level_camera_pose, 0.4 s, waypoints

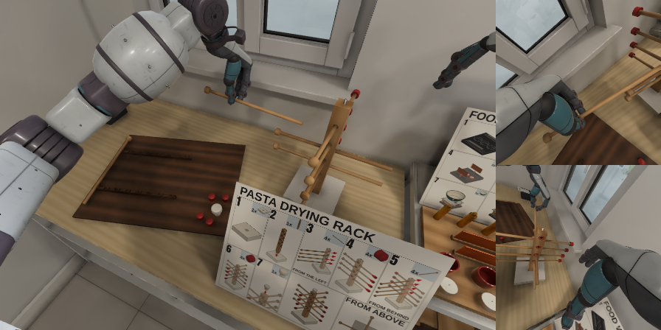R 446 263 415, 0 100 0, -37 0 93, 119, tips 21 -14 152, 30 130 153, 6 130 155. L -40 396 631, -12 98 -18, -53 -21 -82, 5, tips 22 -45 153, 34 -71 155, 10 -70 155. Base. Head 17 48. Camera 685, 0 74 67, 100 0 0
R611566354500600500463500593119t500500500i500500500m500500500 L490599408488598482447479418005t500500500i500500500m500500500 B500500500 E500500

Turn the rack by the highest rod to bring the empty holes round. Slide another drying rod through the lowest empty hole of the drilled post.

L503599401489598482449479417000t502485495i499507498m498508497
